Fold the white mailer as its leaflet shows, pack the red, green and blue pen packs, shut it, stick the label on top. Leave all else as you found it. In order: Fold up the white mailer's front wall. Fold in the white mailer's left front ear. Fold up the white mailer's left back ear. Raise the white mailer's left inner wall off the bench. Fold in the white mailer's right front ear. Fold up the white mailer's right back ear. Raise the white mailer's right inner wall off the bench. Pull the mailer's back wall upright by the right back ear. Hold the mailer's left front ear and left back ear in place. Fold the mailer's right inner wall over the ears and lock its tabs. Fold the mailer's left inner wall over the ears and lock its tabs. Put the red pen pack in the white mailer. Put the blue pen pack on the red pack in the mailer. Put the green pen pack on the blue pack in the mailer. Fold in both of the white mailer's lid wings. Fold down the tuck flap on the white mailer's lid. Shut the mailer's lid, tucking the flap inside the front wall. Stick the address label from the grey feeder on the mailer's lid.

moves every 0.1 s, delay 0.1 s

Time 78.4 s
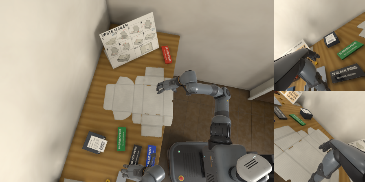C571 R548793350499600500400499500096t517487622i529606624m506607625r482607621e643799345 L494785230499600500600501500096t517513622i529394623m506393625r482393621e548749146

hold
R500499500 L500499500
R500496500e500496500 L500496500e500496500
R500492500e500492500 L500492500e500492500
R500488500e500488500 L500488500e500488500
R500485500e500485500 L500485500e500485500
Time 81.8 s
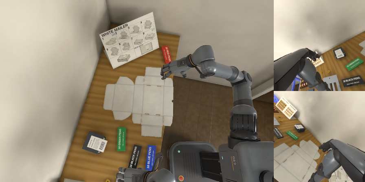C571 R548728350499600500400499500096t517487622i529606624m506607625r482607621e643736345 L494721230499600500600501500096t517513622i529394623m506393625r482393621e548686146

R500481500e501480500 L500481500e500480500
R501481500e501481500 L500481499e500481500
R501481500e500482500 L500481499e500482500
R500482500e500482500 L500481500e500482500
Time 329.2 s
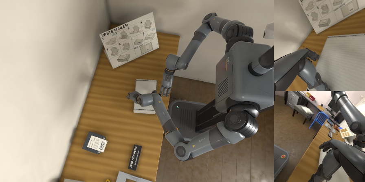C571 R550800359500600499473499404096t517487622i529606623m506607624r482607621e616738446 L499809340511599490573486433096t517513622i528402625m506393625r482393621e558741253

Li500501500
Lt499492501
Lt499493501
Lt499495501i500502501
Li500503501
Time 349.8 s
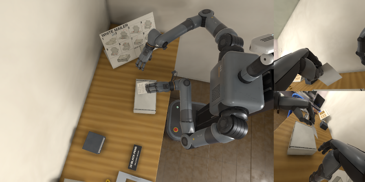C571 R513788400500600500437500422080t517498624i528595625m506595625r483595621e609739455 L516782353418557506556576534000t517460623i524448624m506446625r487449620e576778268

Rt555551486i503530487m500531496r499515497
Rt548572466i504536478m500544487r497529491
Rt512578454i503527481m500542478r496537483
Rt487556464m500522486r497531481
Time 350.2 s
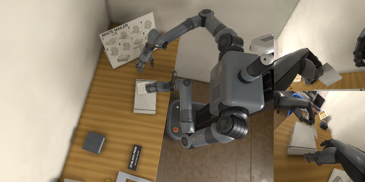C571 R513788400500600500437500422064t574545611i531624612m506626621r482611618e609739455 L516782353418557506556576534000t517460623i524448624m506446625r487449620e576778268

Rt482529482i501509492m500510491
Rm500505495r499508492
Rt496504498
R500504500499497501500t495503499 L499505500490505500500
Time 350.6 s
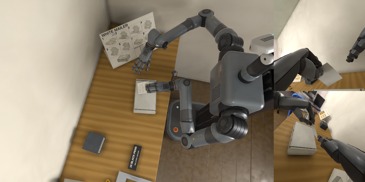C571 R513788400500600500437500422030t563600575i533642597m506650604r478642599e609739455 L516782353418557506556576534000t517460623i524448624m506446625r487449620e576778268

R500511500496493502500m500501499 L496514500475513501500
R499516500495490503500 L496520499476513501500
R498518500495488503500 L498522499488507500500
R498517500494488502500 L504521499e501500498
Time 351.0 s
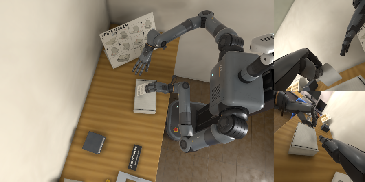C571 R513792400497600495444495417029t558603574i533643597m506653602r478644597e609741454 L515787353418557502557582507000t517460623i524448624m506446625r487449620e573775262

R498517499494489502500 L512520500
R498517499495489503500 L514518499
R497517498495488503500 L513518499
R497517497495488502500 L510516499m500505497
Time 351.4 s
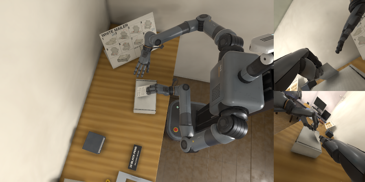C571 R512800399495599486460486409028t558603574i533643597m506653601r478644597e606746451 L519796353418558502558582503000t517460623i524448624m506446625r487449620e575776262

R497517497495489502500 L507514499
R498513498496492502500 L504508500
hold
L501500500
